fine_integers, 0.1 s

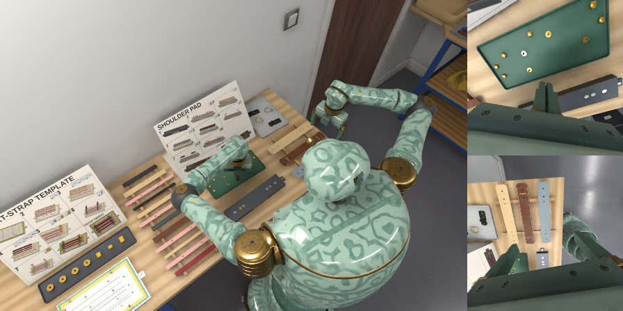R 394 -284 245, 0 0 -100, -94 -34 0, 110. L 461 82 76, -4 3 -100, -45 -89 0, 2. Base. Camera -149 390 1277, 50 -24 -84, -47 -88 -3
39409,-28390,24467,-25675,18024,-8,11000,46051,8222,7576,-30396,7288,726,246,0,0,0

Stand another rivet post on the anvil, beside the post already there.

39378,-28355,24488,-25679,18026,-22,11000,40925,9520,7825,-29892,8284,1802,0,22,-9,2
